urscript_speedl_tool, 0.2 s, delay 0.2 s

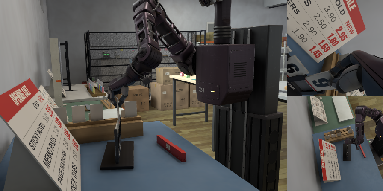R -94 187 900, -10 93 34, -100 -8 -5, 0, tips 13 34 104, 20 44 105, 5 44 104, -8 34 48, -18 34 44. Base. Camera 355, 0 17 98, 100 3 0

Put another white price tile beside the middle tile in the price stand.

speedl(in_tool([0.024, -0.009, 0.100, 0.00, 0.07, 0.01]), a=5)
rq_move(255)
set_thumb([0.000, 0.000, 0.000])
set_index([0.000, 0.000, 0.000])
set_middle([0.000, 0.000, 0.000])
set_ring([0.000, 0.000, 0.000])
set_little([0.000, 0.000, 0.000])
set_base([0.000, 0.000, 0.00])
